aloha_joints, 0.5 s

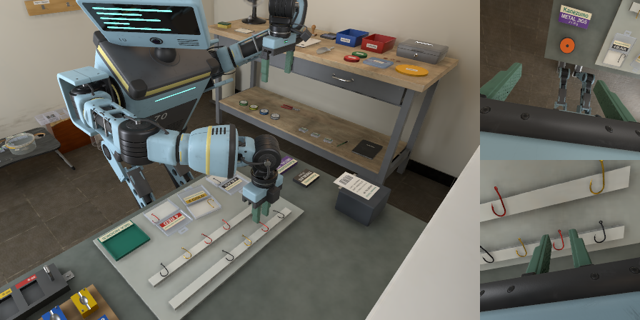R joints 126 10 -96 55 96 -87 -135, 650 -84 48, 0 0 -100, 0 100 0, 28. L joints 154 45 -80 103 121 -114 66, 429 228 318, 0 0 -100, 0 -100 0, 110. Torso joints 318. Base. Camera 1045 -602 687, -56 60 -57, 72 69 2
[2.685, 0.791, -1.402, 1.797, 2.105, -1.993, 1.156, 1.00, 2.207, 0.173, -1.683, 0.960, 1.681, -1.523, -2.365, 0.26, 0.318, 0.000, 0.000, 0.000]

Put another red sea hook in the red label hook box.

[2.684, 0.792, -1.403, 1.797, 2.104, -1.992, 1.156, 1.00, 2.181, 0.184, -1.686, 0.985, 1.659, -1.491, -2.341, 0.16, 0.318, 0.000, 0.000, 0.000]
